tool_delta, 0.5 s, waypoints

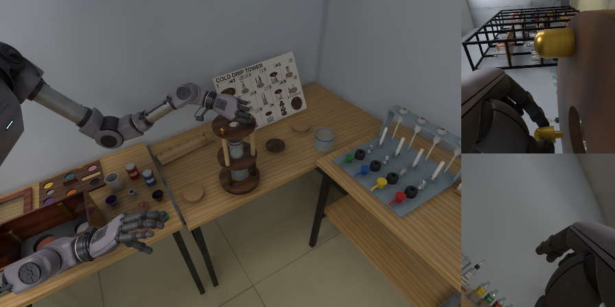R -245 586 348, 87 49 4, 47 -84 27, 96, tips 15 -12 123, 26 105 124, 5 106 125, -16 106 122, -40 102 103. L 15 584 795, 82 51 25, -42 24 88, 5, tips 16 -32 124, 21 -58 125, 5 -46 62, -12 -44 56, -28 -40 51. Base. Camera 925, -7 69 72, 100 10 0

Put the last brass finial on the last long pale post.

R500500500500500500500 L504501503500500500495t501488496i499512495m500500500r500500500l500500500 B500500500
